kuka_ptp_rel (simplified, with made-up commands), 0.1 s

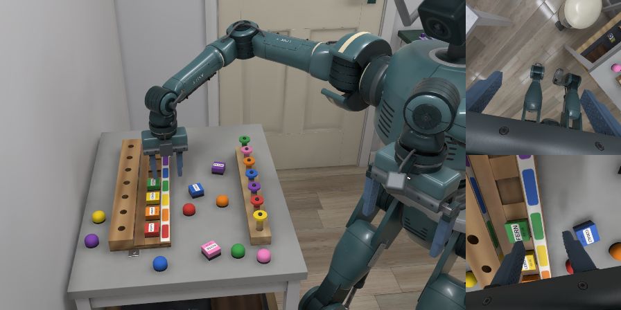R joints 97 80 -111 92 -89 75 -51, 411 -495 65, 1 1 -100, -88 47 0, 53. L joints 119 41 -93 109 -64 98 -111, 389 150 308, 0 0 -100, 0 -100 0, 110. Torso joints 369. Base. Camera 953 425 819, -53 -64 -55, -77 64 0

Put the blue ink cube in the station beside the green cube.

R: PTP_REL {A1 -0.28, A2 1.96, A3 0.21, A4 4.85, A5 -1.45, A6 0.22, A7 0.45}
L: PTP_REL {A1 -0.03, A2 -0.05, A3 -0.02, A4 -0.07, A5 -0.02, A6 0.00, A7 -0.03}
